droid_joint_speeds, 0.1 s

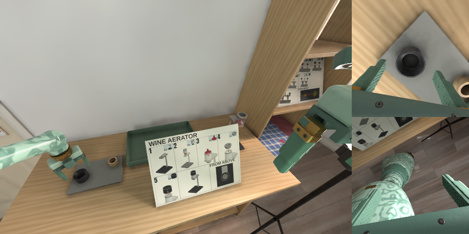R joints 117 59 -66 137 -101 138 -145, 236 -227 483, 1 0 -100, 0 -100 0, 110. L joints 66 60 -89 73 104 -77 83, 458 464 78, -1 2 -100, 72 -69 -2, 85. Torso joints 437. Base. Camera 122 -1 666, 78 -1 -62, -1 -100 0

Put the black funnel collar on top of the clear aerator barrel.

[0.00, 0.00, 0.01, 0.01, 0.01, 0.00, 0.01, 0.00, -0.17, -0.16, 0.01, -0.25, -0.08, 0.21, -0.15, 0.21, 0.000, 0.000, 0.000, 0.00]
